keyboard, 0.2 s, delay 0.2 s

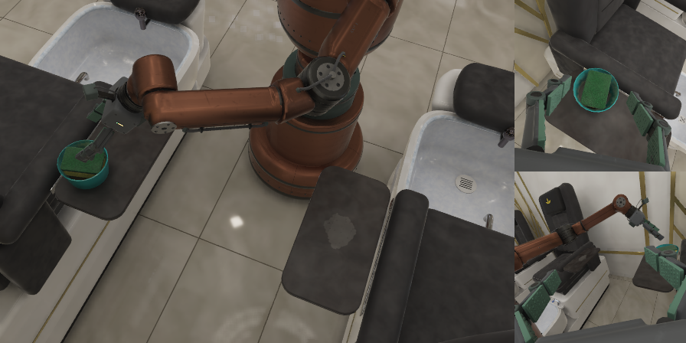R -141 718 1123, 23 15 -96, -97 3 -23, 138. L -330 895 631, -65 76 2, 4 1 100, 100. Camera 1056, 4 85 52, 100 -5 0

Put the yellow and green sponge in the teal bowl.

-
